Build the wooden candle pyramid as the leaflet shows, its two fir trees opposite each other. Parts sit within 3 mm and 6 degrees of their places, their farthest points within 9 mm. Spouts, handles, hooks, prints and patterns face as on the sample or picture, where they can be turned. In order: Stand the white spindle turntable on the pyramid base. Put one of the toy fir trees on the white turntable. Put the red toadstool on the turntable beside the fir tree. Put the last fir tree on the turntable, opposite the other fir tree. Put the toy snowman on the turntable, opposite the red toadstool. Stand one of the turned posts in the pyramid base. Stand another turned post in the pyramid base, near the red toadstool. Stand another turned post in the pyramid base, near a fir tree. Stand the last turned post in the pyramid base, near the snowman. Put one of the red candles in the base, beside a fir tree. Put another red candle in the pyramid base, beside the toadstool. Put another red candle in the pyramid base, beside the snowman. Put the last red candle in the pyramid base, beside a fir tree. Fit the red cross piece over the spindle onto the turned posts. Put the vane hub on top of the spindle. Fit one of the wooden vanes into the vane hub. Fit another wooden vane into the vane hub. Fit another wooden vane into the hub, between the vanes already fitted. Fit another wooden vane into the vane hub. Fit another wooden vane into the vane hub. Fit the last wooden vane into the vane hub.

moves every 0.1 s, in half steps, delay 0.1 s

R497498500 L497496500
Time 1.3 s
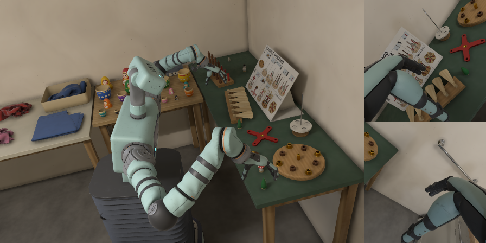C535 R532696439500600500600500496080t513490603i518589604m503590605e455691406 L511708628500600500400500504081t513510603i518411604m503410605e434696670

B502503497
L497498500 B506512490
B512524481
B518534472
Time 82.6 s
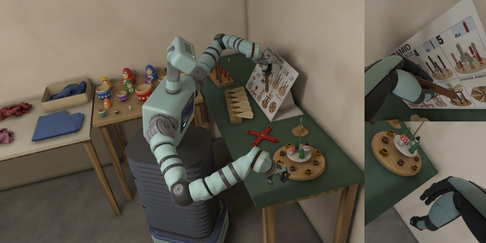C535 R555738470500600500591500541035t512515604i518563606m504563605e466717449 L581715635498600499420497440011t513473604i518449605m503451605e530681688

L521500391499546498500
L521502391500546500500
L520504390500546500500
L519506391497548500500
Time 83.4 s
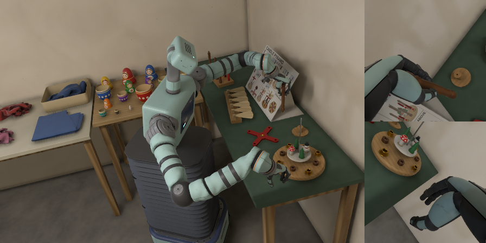C535 R554738470500600500591500541035t512515604i518563606m504563605e465717449 L590718590497600501400497504011t514473604i517448605m503451605e553696662

L522522396499540498500t501487496m500503499
L522526396499530498500
L523532400497520497500e509546404
L525538401497510497500
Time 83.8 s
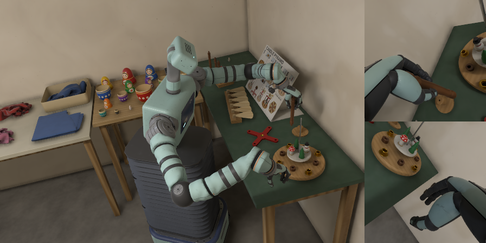C535 R554738470500600500591500541035t512515604i518563606m504563605e465717449 L596723567497600502405496530011t513473604i517448605m503451605e559707643

L525542409
L524542423
L519534445
L513524466
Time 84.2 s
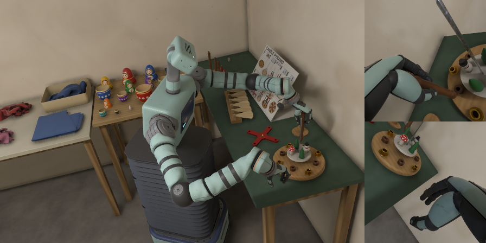C535 R554739470500600501591500541035t512515604i518563606m504563605e465717449 L602733547497600502406497533011t513473604i517448605m503451605e559713621

L507510486
L502502499
hold
hold
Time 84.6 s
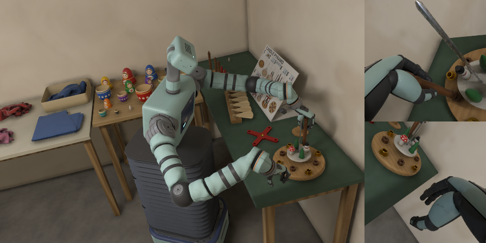C535 R554738470500600501591500541035t512515604i518563606m504563605e465717449 L603735544498600501406497533011t513473604i517448605m503451605e558713619

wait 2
L499496506t500487496
hold
L499496506
hold
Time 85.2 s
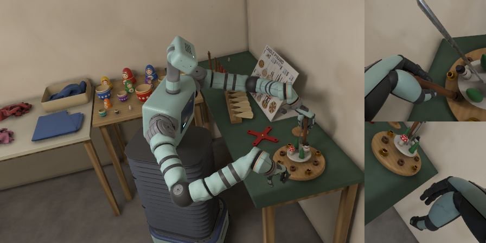C535 R554738470500600501591500541035t512515604i518563606m504563605e465717449 L603735545498600501405498533011t513473604i517449605m503451605e558714620

hold
hold
L497500503
L496504501500502497500
L496506501
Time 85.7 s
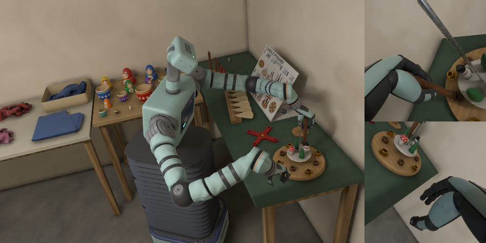C535 R554738470500600501591500541035t512515604i518563606m504563605e465717449 L603736545498600501406498533011t513473604i517449605m503451605e558714620

L497504503502500499500
L497506503
L497508503
hold
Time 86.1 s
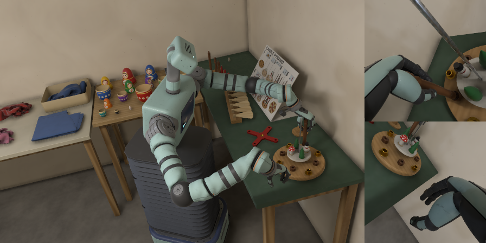C535 R554738470500600501591500541035t512515604i518563606m504563605e465717449 L603738545499600502406499533011t512473604i517449605m503451605e558715620

hold
L500502503
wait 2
L500510503
L500520503
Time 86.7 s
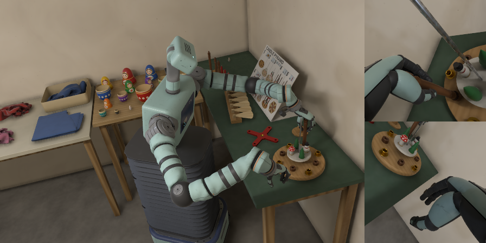C535 R554738470500600501591500541035t512515604i518563606m504563605e465717449 L603738545499600502406499533011t512473604i517449605m503451605e558715620

L500524503
L500526503
L501528502
L501526502
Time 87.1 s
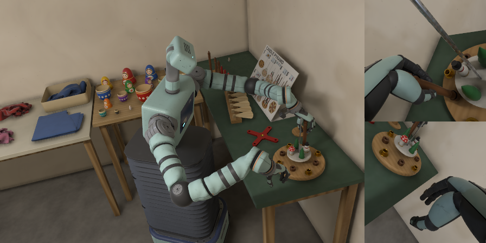C535 R554738470500600501591500541035t512515604i518563606m504563605e466717449 L603741545500600502406499533011t512474604i517449605m503451605e557717620

L500520503
hold
hold
L500508503
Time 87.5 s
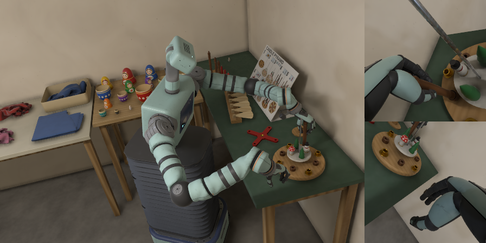C535 R554738470500600501591500541035t512515604i518563606m504563605e466717449 L603741544500600502406499533011t512474604i517450605m503451605e557717620

L500500503t502489497i500507498
L500498503t501496499i500502499m500501499
Lt500501500i500499500m500499500
Lt500501500i500498500m500498500
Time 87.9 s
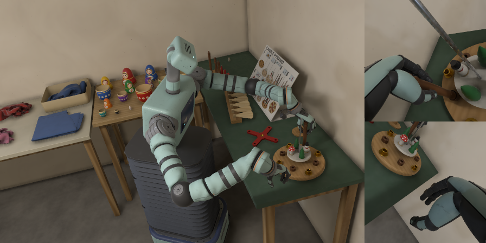C535 R555739470500600501591500541035t512515604i518563606m504563605e466717449 L603741544499600502406498533013t512476605i518449605m503451605e558717620

Lt500501500i500498500m500498500
Lt500502500i500498500m500497500
Lt500505500i500495500m500493500
Lt501509499i500491500m500489500
Lt501506500
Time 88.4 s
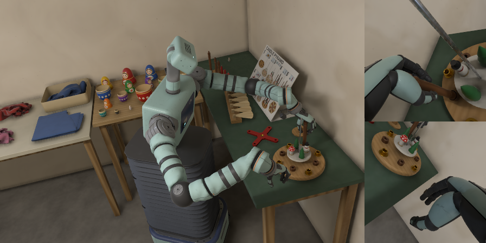C535 R554738470500600501591500541035t512515604i518563606m504563605e465717449 L603741545499600502406499533022t512479605i518445605m503445605e557717620

Lm500495501
hold
hold
L498496501t500499500
L500482503
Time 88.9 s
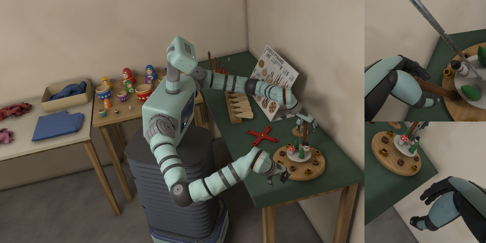C535 R554738470500600501591500541035t512515604i518563606m504563605e465717449 L603741545499600502406499533034t512484605i518438605m503438606e557717620

L500462503
L497434503
L497414503t500503500i500497501m500497500
L497418503
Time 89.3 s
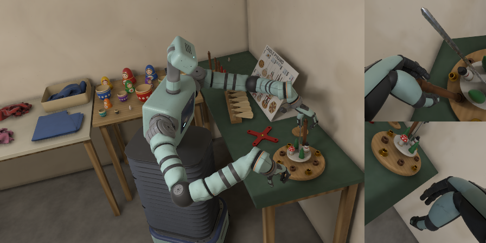C535 R554738470500600501591500541035t512515604i518563606m504563605e465717449 L603729544499600502406499533034t513484605i518438605m503438606e559710618

L498432507500498500500t500502500i500498500
L496454527500494500500
L493472550500486500500
L489478577498476501500
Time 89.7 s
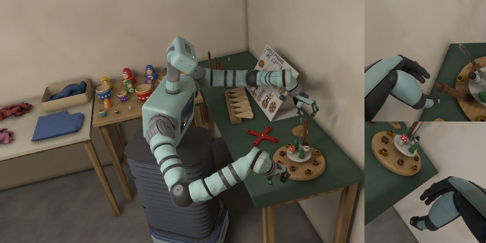C535 R554738470500600501591500541035t512515604i518563606m504563605e465717449 L603718550499600502404499528038t512486605i518436605m503435606e560704621

L485480598498464501500
L481482609500456500500
L480482610501454502500
L480484610501456502500
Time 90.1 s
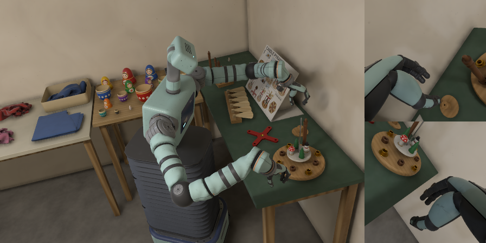C535 R554738470500600501591500541035t512515604i518563606m504563605e465717449 L599714572499600500400499498038t512486605i518436605m503435606e560699639

L477484610501460502500
L477486610501462502500
L477486610501462502500e467442582
L476486611500464503500
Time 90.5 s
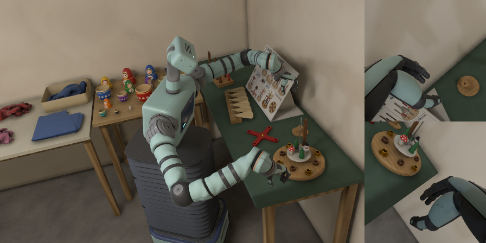C535 R554738470500600501591500541035t512515604i518563606m504563605e465717449 L595712595499600500405499470038t512486605i518436605m503435606e554687658

L473488611500466503500
L471488610501466502500
L471488610501466502500e450480565
L472488607500466503500
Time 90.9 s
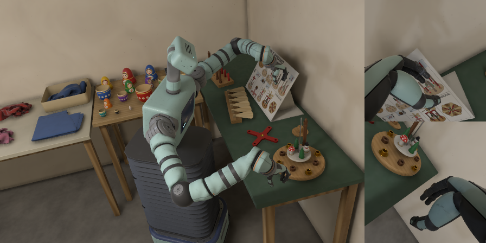C535 R554738470500600501591500541035t512515604i518563606m504563605e465717449 L590710616499600500414499450038t512486605i518436605m503435606e546681672

L470490608500466503500
L470492608501468502500
L470492608501468502500
L467492608501468502500
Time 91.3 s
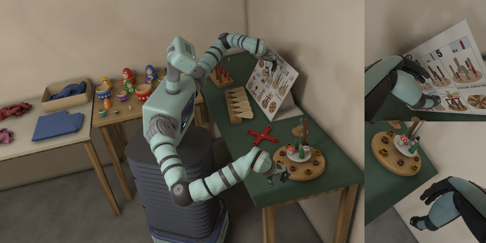C535 R554738470500600501591500541035t512515604i518563606m504563605e465717449 L583708642498600499431498428038t512486605i518436605m503435606e527676689

L467490608500468500500
L467490608500468500500
L466492606501468502500
L465492605503468500500
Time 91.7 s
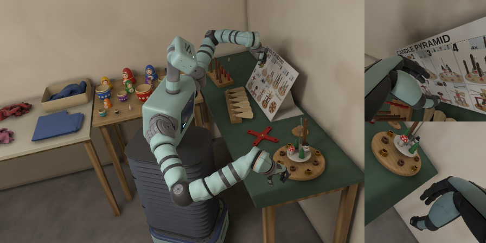C535 R554738470500600501591500541035t512515604i518563606m504563605e466717449 L576707665498600498450497413038t512486605i518436605m503435606e510673697

L465492605503468500500
L465492605500468500500
L463492603500468500500
L462494602502468499500e453498506
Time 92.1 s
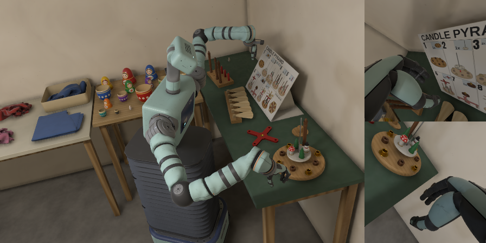C535 R554738470500600500591500541035t512515604i518563606m504563605e466717449 L568705688499600497472497404038t512486605i518436605m503435606e494670700

L461494603503466500500e460502505
L461494603501466502500e466500503
L459496601500468500500e470498501
L459496601502466499500e474500500
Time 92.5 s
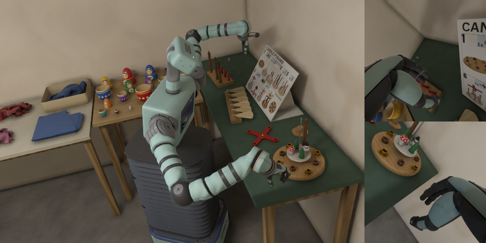C535 R555738470500600500591500541035t512515604i518563606m504563605e466717449 L560705711499600497497497400038t512486605i518436605m503435606e485670700

L457496601503464500500e484500500
L455498600503464500500e490502500
L454498598503464500500e496502501
L451500598502462499500
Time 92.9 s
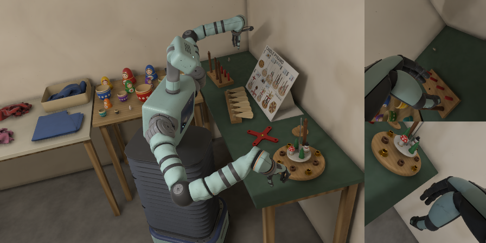C535 R554738470500600500591500541035t512515604i518563606m504563605e466717449 L550705733500600497525497403038t512486605i518436605m503435606e482670700

L450502596502460499500
L446506594501460502500
L443508591503460500500e521508503
L439512587503460500500e522514505
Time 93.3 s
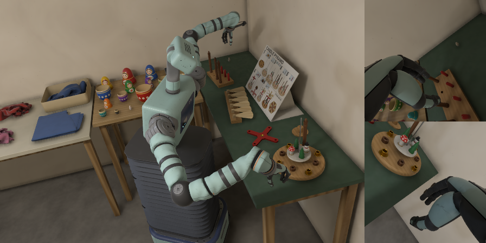C535 R554738471500600500591500541035t512515604i518563606m504563605e466717449 L538707754501600497553497415038t512486605i518436605m503435606e484671701

L433518582503464500500e521514506
L426524574503472500500
L423530564503480500500
L422534550502488499500
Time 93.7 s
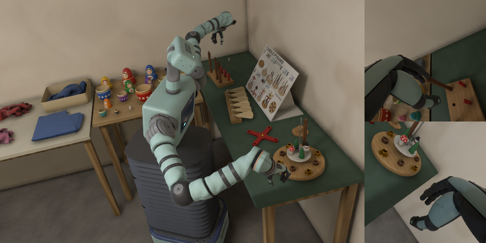C535 R555738471500600500591500541035t512515604i518563606m504563605e466717449 L523713771502600498571497429038t512486605i518436605m503435606e485674702

L424536534500494500500
L441530520
L461520509
L481508503e483510501
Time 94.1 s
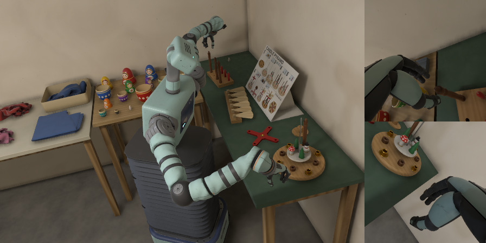C535 R554738471500600500591500541035t512515604i518563606m504563605e466717449 L510720777502600497573497431038t512486605i518436605m503435606e479676702

L494500499
hold
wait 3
L497496497
L496496495
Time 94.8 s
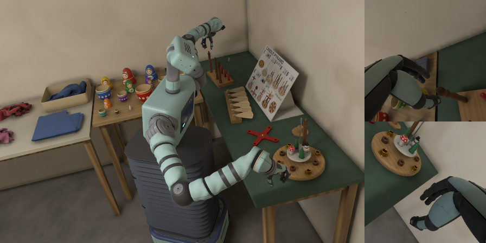C535 R555738471500600500591500541035t512515604i518563606m504563605e466717449 L509720777502600498572497431038t512486605i518436605m503435606e478677702

hold
hold
L499496498
hold
L499504498
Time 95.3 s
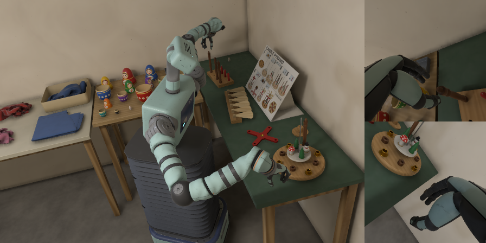C535 R555738471500600500591500541035t512515604i518563606m504563605e466717449 L509720776502600498572497431038t512486605i518436605m503435606e478677702

L499518498
L499536498
L497556500
L497568500
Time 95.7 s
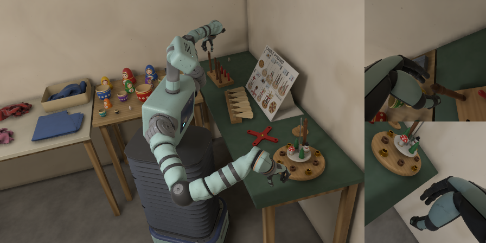C535 R554738471500600500591500541035t512515604i518563606m504563605e466717449 L509729776501600498572497431038t512486605i518436605m503435606e477679703

L499570498
L499562498502500499500t500496500i500504500m500504500
L497546500t501495499i500502500m500502499e504522505
L497526500t500498500i500501500m500502500
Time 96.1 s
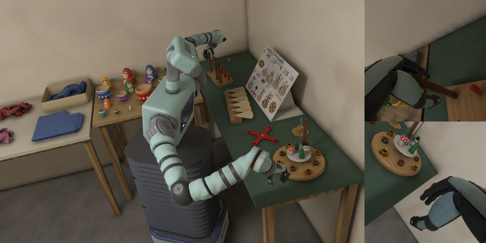C535 R555738471500600500591500541035t512515604i518563606m504563605e466717449 L509743776502600498572498431033t513483604i518438605m503438605e478683704

L497508500t500498500i500501500m500501500
Lt500494499i500504499m500503499
Lt500499500i500501500m500501500
Lt500496500i500503500m500502500
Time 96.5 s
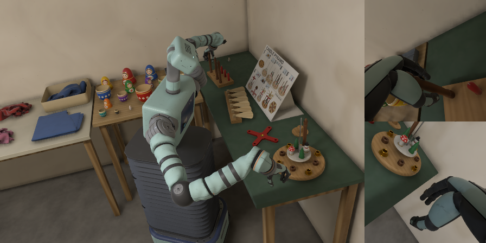C535 R555738471500600500591500541035t512515604i518563606m504563605e466717449 L509744776502600498572498431027t513479604i518440605m503439605e478684704

Lt500499501i500502501m500503501
Lt500497500i500504500m500505500
Lt500496500i500504500m500505500
Lt500496500i500505500m500506500
Lt500496500i500505500m500505500
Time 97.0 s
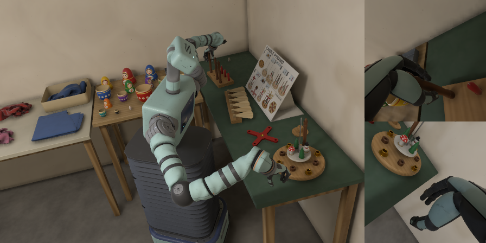C535 R555738471500600500591500541035t512515604i518563606m504563605e466717449 L509744776502600498572497431019t513476604i518444605m503445605e478684704

Lt500496500i500505500m500505500
Lt500498500i500505500m500506500
Li500501500m500501500
Lt500493498i500504499m501501499
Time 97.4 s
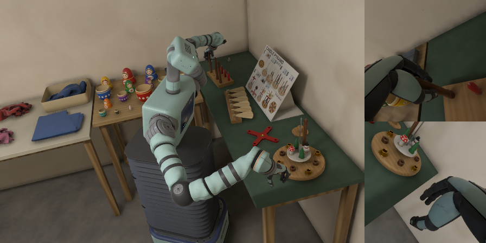C535 R554738471500600500591500541035t512515604i518563606m504563605e466717449 L509744776502600498572497431014t513475605i518448606m503450606e478684704

Lt501487496i500506497m501502498
Lt501485495i499508497m500504498
Lt501487496m500505498
Lt501486496i499509497m500506498
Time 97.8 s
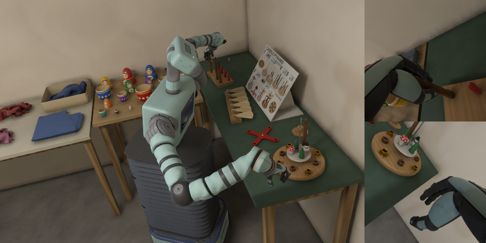C535 R555738471500600500591500541035t512515604i518563606m504563605e466717449 L509744776502600498572497431012t513473604i518448605m503449605e478684704

Lt501487496
hold
hold
L499490498
L499480498
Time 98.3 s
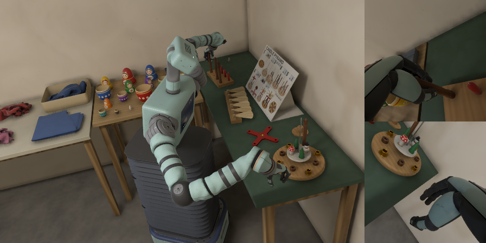C535 R555738471500600500591500541035t512515604i518563606m504563605e466717449 L509744776502600498572497431012t513473604i517448605m503449606e478684704

L497472500
L500464497
L512452490
L527442480
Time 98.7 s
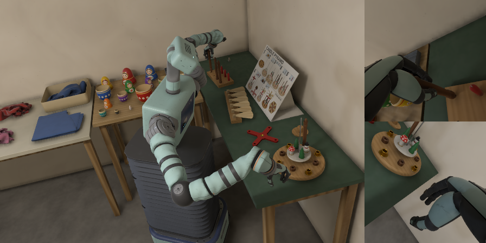C535 R555738471500600500591500541035t512515604i518563606m504563605e466717449 L510739776502600498572497431012t513473604i517448605m503449606e478682704

L547434466
L561432452e520476496
L569438442500502500500e520480496
L570444437500506500500e522480495
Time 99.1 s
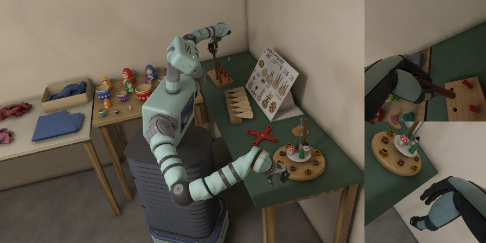C535 R555738471500600500591500541035t512515604i518563606m504563605e466717449 L522724768502600498572498431012t513473604i517448605m503449606e482675702

L567450431498514501500e518480493
L566454427498522501500e513484494
L565458422499528498500e507488496
L563462419499534498500e505490496
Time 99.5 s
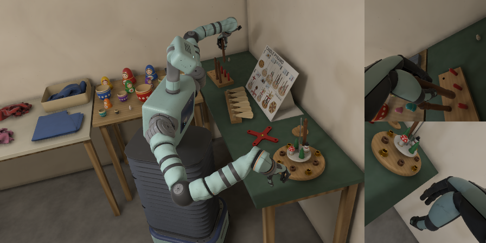C535 R555738471500600500591500541035t512515604i518563606m504563605e466717449 L537714752501600498563498422012t513473604i517448605m503449606e484671701

L559466415499540498500e506494498
L558470410497542500500e510496497
L555474410498540501500e517498499
L555476407499538498500e520498499
